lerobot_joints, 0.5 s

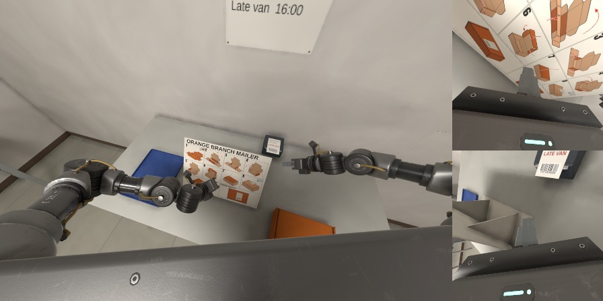R joints 50 67 -87 108 -19 -10 104, 486 -324 976, 46 48 -75, 23 -88 -42, 0. L joints 54 26 -109 119 -5 -70 139, 418 35 959, 57 -34 -75, 15 -85 50, 0. Torso joints 930. Base. Head -4 54. Camera 124 -5 1616, 59 -4 -81, -7 -100 0
{"right_j1.pos": 49.7, "right_j2.pos": 67.5, "right_j3.pos": -87.3, "right_j4.pos": 108.0, "right_j5.pos": -18.8, "right_j6.pos": -10.1, "right_j7.pos": 103.8, "right_grip.pos": 0, "left_j1.pos": 54.4, "left_j2.pos": 26.1, "left_j3.pos": -109.2, "left_j4.pos": 118.8, "left_j5.pos": -5.3, "left_j6.pos": -69.7, "left_j7.pos": 138.8, "left_grip.pos": 0, "t1.pos": 930.1, "forward.pos": 0.0, "left.pos": 0.0, "turn_left.pos": 0.0, "pan.pos": -3.9, "tilt.pos": 53.9}

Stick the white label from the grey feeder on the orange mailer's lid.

{"right_j1.pos": 42.9, "right_j2.pos": 65.3, "right_j3.pos": -89.9, "right_j4.pos": 106.3, "right_j5.pos": 3.2, "right_j6.pos": -20.3, "right_j7.pos": 57.0, "right_grip.pos": 26, "left_j1.pos": 54.4, "left_j2.pos": 26.0, "left_j3.pos": -109.2, "left_j4.pos": 118.8, "left_j5.pos": -5.3, "left_j6.pos": -69.7, "left_j7.pos": 138.8, "left_grip.pos": 0, "t1.pos": 930.1, "forward.pos": 0.1, "left.pos": 0.0, "turn_left.pos": 0.0, "pan.pos": -3.9, "tilt.pos": 53.9}
